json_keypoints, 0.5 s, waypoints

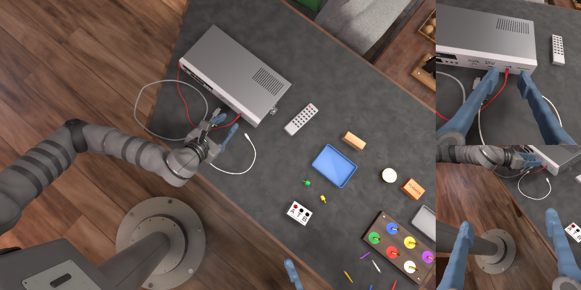R 353 -258 333, 22 72 -66, 92 -38 -11, 124. L 623 53 111, 83 0 -56, 0 -100 0, 34. Camera 427 -64 947, 14 11 -98, 65 -76 1
{"right": {"points": [326.6, -344.8, 412.3, 287.0, -231.0, 341.0, 419.3, -285.7, 325.7]}, "left": {"points": [523.4, 53.6, 177.6, 623.0, 26.5, 110.7, 623.1, 80.5, 110.7]}}

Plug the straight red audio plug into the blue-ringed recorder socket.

{"right": {"points": [326.6, -344.7, 412.4, 287.1, -231.0, 341.0, 419.4, -285.8, 325.8]}, "left": {"points": [507.7, 52.2, 195.5, 607.4, 25.8, 128.4, 607.2, 79.8, 128.6]}}
